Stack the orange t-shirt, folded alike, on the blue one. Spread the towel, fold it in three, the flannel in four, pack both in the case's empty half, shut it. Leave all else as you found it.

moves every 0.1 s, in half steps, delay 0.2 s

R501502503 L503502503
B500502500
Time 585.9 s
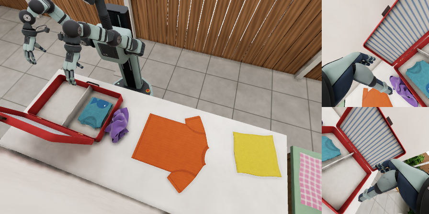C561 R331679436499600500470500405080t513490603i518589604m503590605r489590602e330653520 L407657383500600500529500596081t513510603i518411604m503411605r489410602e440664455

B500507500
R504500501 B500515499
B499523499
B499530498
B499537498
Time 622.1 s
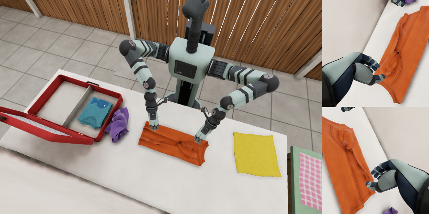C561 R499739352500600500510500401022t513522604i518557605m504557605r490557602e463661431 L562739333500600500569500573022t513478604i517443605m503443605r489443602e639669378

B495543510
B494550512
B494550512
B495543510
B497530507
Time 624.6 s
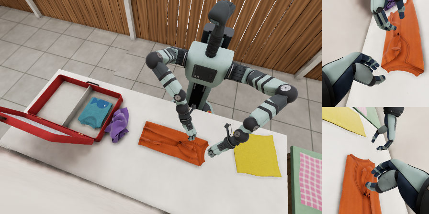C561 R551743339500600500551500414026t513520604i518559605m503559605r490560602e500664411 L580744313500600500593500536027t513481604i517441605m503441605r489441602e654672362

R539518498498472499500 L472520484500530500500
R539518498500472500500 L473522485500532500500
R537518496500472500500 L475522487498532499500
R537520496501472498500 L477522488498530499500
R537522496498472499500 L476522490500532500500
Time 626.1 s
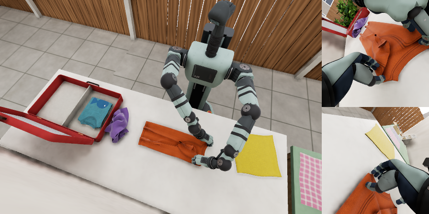C561 R577767335500600500595500468026t513520604i518559605m503559605r490560602e518685393 L564767304500600501593500463027t513481604i517441605m503441605r489441602e621695351

L501506503
hold
hold
hold
R497504503t500502500i500499500m500498500r500498500e492508499 L497504503t500498500i500502500m500501500r500502500
R495506503t500505500i500495500m500495500r500495500 L495506503t500495500i500505500m500505500r500505500
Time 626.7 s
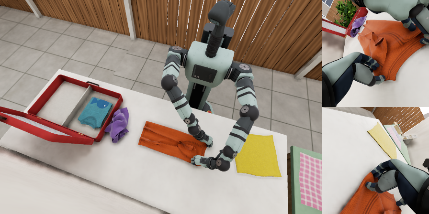C561 R577769335500600500595500468026t513520604i518559605m503559605r490560602e519687393 L564769304500600500593500463027t513481604i517441605m503441605r489441602e621696351

R492506504 L494506504
R492506504t500504500i500495500m500495500r500495500 L494506504t500495500i500505500m500504500r500505500
R494506504t500503500i500495500m500495500r500495500 L494506504t500496500i500505500m500504500r500505500
R494506504t500503500i500495500m500495500r500495500 L494506504t500496500i500505500m500504500r500505500
R492506504t500503500i500495500m500494500r500495500 L494506504501500498500t500496500i500505500m500504500r500505500
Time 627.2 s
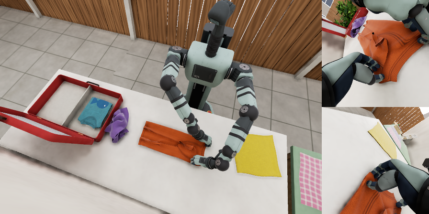C561 R576769335500600500595500468016t513525604i518554605m504554605r490554602e517687393 L563769304499600500593500463016t513476604i517447605m504446605r489446602e620697351

R491506503t500503501i500494500m500494500r500495500 L494506504t500496500i500505500m500504500r500505500
R491506503t500503501i500494500m500494500r500495500 L494506504t500495500i500505500m500504501r500505500
R492506504t500504500i500493499m500493499r500495500 L494506504t500495500i500505500m500504501r500505500
Rt500506500i500493499m500493499r500495500 Lt500494500i500506500m500504501r500505500
Rt500507500i500493499m500493499r500495500 Lt500493499i500506499m500505500r500505500
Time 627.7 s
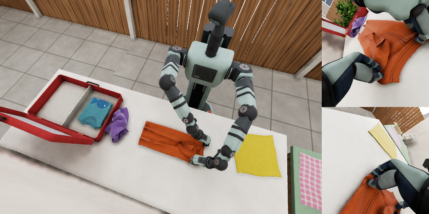C561 R575769336500600500595500468006t513528605i518547606m503547606r490547602e515687393 L561769305500600500593500463006t513472605i517453606m504452605r489454602e619697351

Rt500507499m500494499r500495500 Lt500492499i500506498m500506499r500505500
R497508503t501512496i499493497m500496498r500495500 Lt499492499i500505498m500506499r500504500
Rt503529487i498483493m501490495 Lm500506500
Rt506542475i497476487m502486492 Lt500492499m500501500
Rt507546470i497474484m502485491 Lt502480492i499507497m500505497
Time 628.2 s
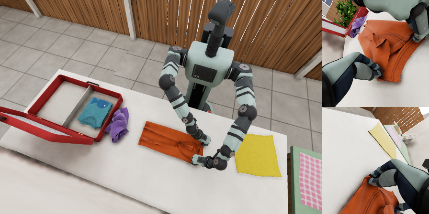C561 R574769336500600500595500467000t513530606i518542605m503542606r489539603e515687394 L561769305500600500593500463000t512467606i518460605m503457606r489461602e619697351

Lt505464481i498516492m501510493
Lt508453469i497524486m502516491
Lt508457471
hold
hold
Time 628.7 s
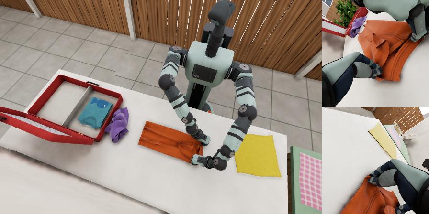C561 R574769336500600500595500467000t513533605i518543606m503540606r490538602e515687394 L561769305500600500593500463000t511460604i518462604m503457606r489461602e619697351

Lt508465474
hold
hold
hold
hold
Lt508466475
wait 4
R494494504501500498500 L497494503
R489478507499500496500 L492480506499500497500
R482460509497500495500 L485462508499500496500
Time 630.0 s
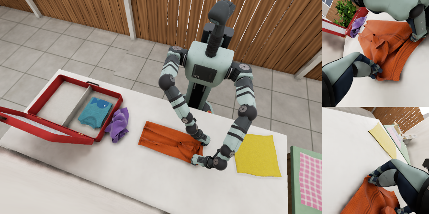C561 R574769336500600500595500467000t513533605i518543606m503540606r490538602e515686394 L560769305500600500593500463000t511454602i518462604m502458606r489461602e619696351

R478448509496500492500 L479450512497500495500
R475446513496500492500 L474448514497500495500
R473450512497500491500 L472452514497500495500
R468452513499498491500 L470454513499500496500
R466454514498498493500 L466454514497500495500
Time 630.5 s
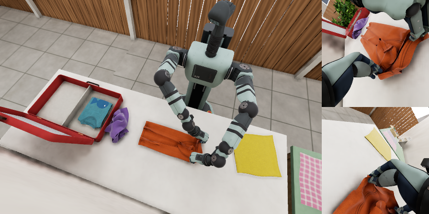C561 R569757338506600497594494467000t513533605i518543606m503540606r490538602e506679399 L556758307504600498593496463000t511454602i518462604m502458606r489461602e615688353

R463454515496500492500 L463454515497500495500
R463458517496500492500 L463456515497500495500
R463462517498500493500 L465462516499500496500
R465466516498500493500 L468468514499500496500
R470476513 L475476513
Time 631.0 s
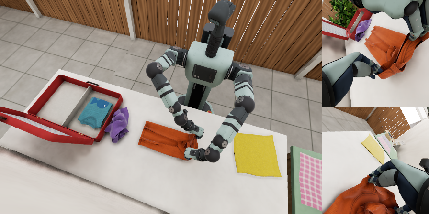C561 R560745341513599495594486468000t513533605i518543606m503540606r490538602e496673407 L547746310508600496592491463000t511454602i518463604m502458606r489461602e608683357

R480484510499500496500 L480482508
R489492507 L490490505
L497498503498500499500
hold
L503502503
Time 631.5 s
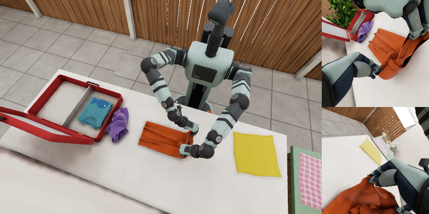C561 R554740344517598494593482468000t513533605i518543606m503540606r490538602e491672411 L541741312509599496592490463000t511454602i518463604m502458606r489461602e604682359

hold
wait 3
L502500501
L504500501
hold
hold
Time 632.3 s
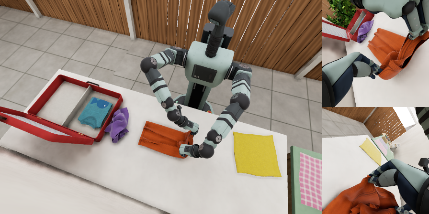C561 R554740343517598494593482468000t513533605i518543606m503540606r490538602e491672411 L542741312510599496592489463000t511454602i518463604m502458606r489461602e604681359

hold
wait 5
B500494500
B501482500
B502468501
B502455500
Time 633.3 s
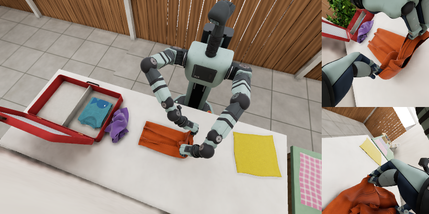C561 R554740344516598495593483468000t513533605i518543606m503540606r490538602e489672412 L541741312509599496592490463000t511454602i518463603m502458606r489461602e602681360

B502446500
B503439500
B503437501
R500502500 B503439500
B503443500
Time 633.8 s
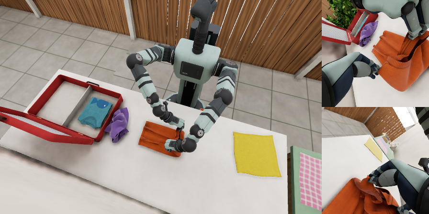C561 R529740353517598494593482468000t513533605i518543606m503540606r490538602e463672421 L516741321510599496592489463000t511454602i518463603m502458606r489461602e576681369

B502452500
B501462501
B501476501
B501490500
hold
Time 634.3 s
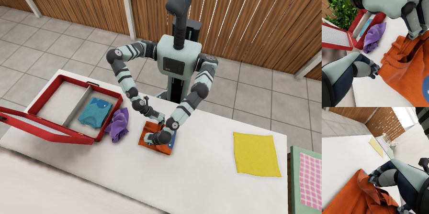C561 R504740361517598494593482468000t513533605i518543606m503540606r490538602e441672428 L492741329510599496592489463000t511454602i518463603m502458606r489461602e554681376

L506502500
hold
hold
hold
hold
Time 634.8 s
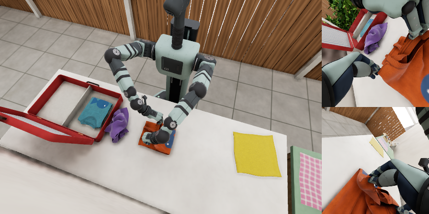C561 R504740361517598495593482468000t513533605i518543606m503540606r490538602e441672428 L491741329510599496592489463000t511454602i518463603m502458606r489461602e554681376

hold
hold
hold
R492508506499500497500 L494508504499500497500
R484514509497500495500 L487514506497500495500
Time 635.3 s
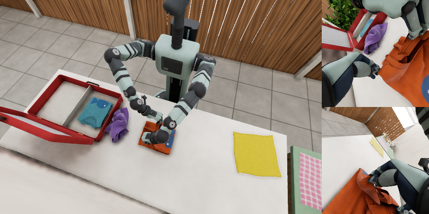C561 R504740361517598495593482468000t513533605i518543606m503540606r490538602e441672428 L491741329510599496592489463000t511454602i518463603m502458606r489461602e554681376

R477522513497500491500 L480522510498500493500
R472526514496500488500 L477528511497500491500
R472530514496500488500 L478532509497500491500
R472532514495500490500 L478530508496500492500
R477532513497500491500 L480530508496500492500
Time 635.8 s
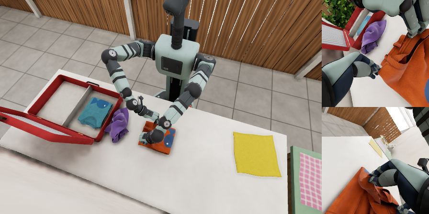C561 R498746364525597492591474469000t513533605i518543606m503540606r490538602e433677431 L486746331516598494591483463000t511454602i518464603m502458606r489461602e547686378

R477534513497500491500 L482530509496500492500
R479534512497500491500 L482534509496500492500
R480534510497500491500 L485534508496500492500
R482536509497500491500 L487534508496500492500
R482538509497500491500 L487534506496500492500
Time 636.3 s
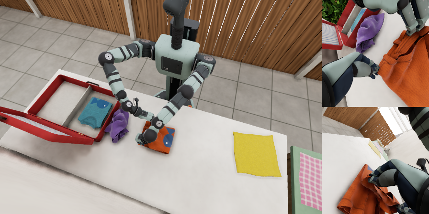C561 R492754366533594489589465470000t513533605i518543606m503540606r490538602e427685434 L481754332523597491590475464000t511454602i518464603m502458606r489461602e539694381

R487536508496500492500 L489532507496500492500
R489534509498500493500 L491530508
R492526506497500495500 L496522505499500497500
R494518504 L499516504499498497500
R499512502 L501510504
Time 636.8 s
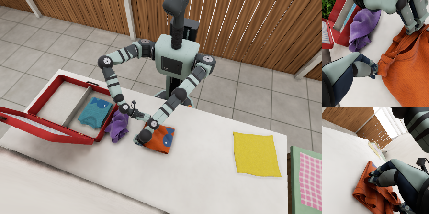C561 R489762368539591487586458471000t513533605i518543606m503540606r490538602e424693435 L478762333528595489588470464000t511454602i517464603m502458606r489461602e533706384

L503504505
hold
R501500503
R501500503501500498500
hold
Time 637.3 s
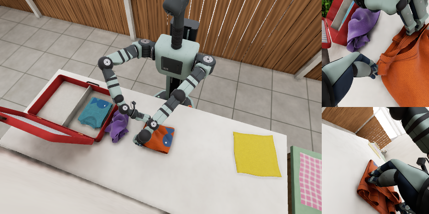C561 R488764368540591486586458471000t513533605i518543606m503540606r490538602e424693435 L478763333529595489588469465000t511454602i517464603m502458606r489461602e532708385

hold
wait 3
R504500501
hold
hold
R502502501
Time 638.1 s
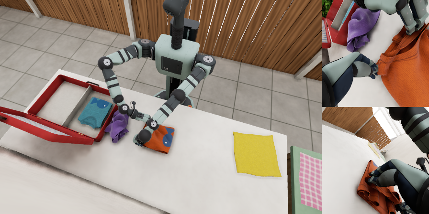C561 R489763368540590487586457471000t513533605i518543606m503540606r490538602e424694435 L478763333529595489588469465000t511454602i517464603m502458606r489461602e532708385

hold
R499502502501500504500 L499502504501500504500
R497502503503500509500 L494502506504500512500e510484489
R497502503504500512500 L489502507506500519500e518480483
R495502503504500514500 L487500506508500522500e520486485
R497502503503500511500 L489500507505502516500e512498489
Le504500493
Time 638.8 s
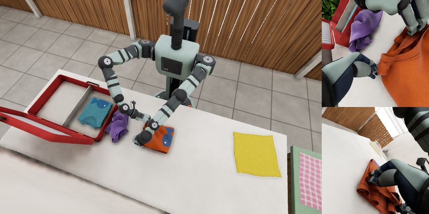C561 R487764368535593489588464470000t513533605i518543606m503540606r490538602e425691435 L476764334520598492591479464000t511453602i517464603m502458606r489461602e535705382

R499506504 L501506504501500503500
Lt508474480
L503502503m501507496
hold
L503500503
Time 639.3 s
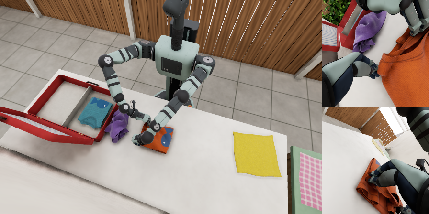C561 R487764369531594489589467470000t513533605i518543606m503540606r490538602e426690435 L474764335514599494592485463000t510447599i517464603m504466602r489461602e536705382

L505500504
hold
hold
hold
hold
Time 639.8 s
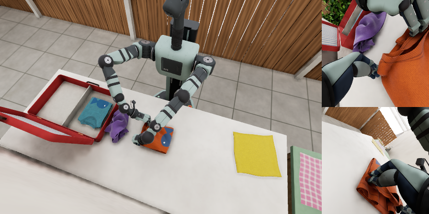C561 R487764369531594489589467470000t513533605i518543606m503540606r490538602e426690435 L474763335514599494592485463000t510447599i517464603m504467602r489461602e537703381

R499500502503500505500t507542472i496473485m502487492r500501500 L499502504501500503500t508476482i497518489m501506496
R497500503505500510500t504529484i498484492m501496496r499507501 L494502504503500505500t506490492i499508495m500497499r500494501
R495500503504500514500t501503496i499503498m500512500r498519502 L492502506504500508500t503515504i501489502m499482504r499485501
R494502504504500514500t500486500i499516500m500517501r499519501 L492502506502500507500t502532506i501482502m499475504r500480500
R492502504504500514500t500483500i500519500m500515500r500516499 L492502506502500507500i501479502m499479504r500486499
R491502503504500512500t500481500i500517499m500514499r502509498 L491502508502500507500r501492499
R491502503504500512500t500492500i500507499m500507499r501504499 L489502507502500507500t500532508i501479505m499481507r501495500
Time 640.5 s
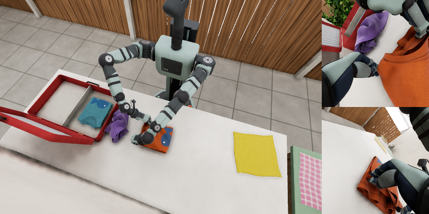C561 R485764369522597493592477469010t513529604i517551605m503552606r488555604e428685434 L472764335510599496592490463000t512450597i518461601m504463598r489446603e536707382

R490502505504500512500t500498500i500500499m500503500 L489502507503500505500i501478506m499482508
R489502507504500514500 Lm499482508e494520504
R489502507503500511500 Le503504499
R494500504502500507500t500501500i500499501 Le508494494
Le508494494
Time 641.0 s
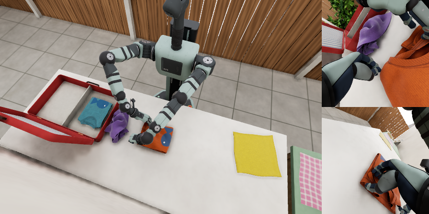C561 R481764370511599496594488468031t513517604i518561605m503561605r489561602e431680433 L469764336505600498593494463000t512452596i517462599m504463596r490439603e534711383

L503500503t500530508i502477508e508494496
Lt499531507i503477508
Lm498482509
hold
Lt499529508i503476508m499482509
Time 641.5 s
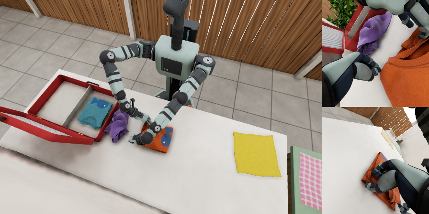C561 R481764371509600497594490468030t513518604i518561606m503561605r489561602e431680433 L469764336506600498593494463000t512453595i517463599m504463595r490439603e535710382

Li502477508
Lt500529509
hold
Lt500528509
Li501477507
hold
hold
Li502476507
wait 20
R499502502499500502500 L503500503499500502500t501521509i501485507m499485509r500507500
R497502501501500504500 Lt501525509i501481507m499485508r500504500
R497502501 Lt501528509i502477508m499479510r500499500
